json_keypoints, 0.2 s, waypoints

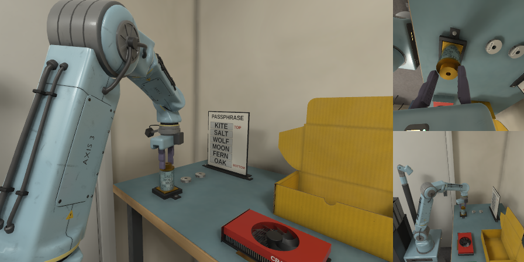R 442 208 951, 1 1 -100, 91 41 1, 40. Base. Camera 74 -295 1125, 69 71 -12, 72 -69 1
{"arm": {"points": [440.7, 206.7, 1070.5, 414.7, 195.6, 950.1, 469.5, 220.2, 951.0]}, "base": [0.0, 0.0, 0.000]}

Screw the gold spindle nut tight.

{"arm": {"points": [435.7, 213.5, 1070.4, 417.9, 191.5, 950.0, 455.7, 238.2, 950.9]}, "base": [0.0, -0.2, 0.000]}
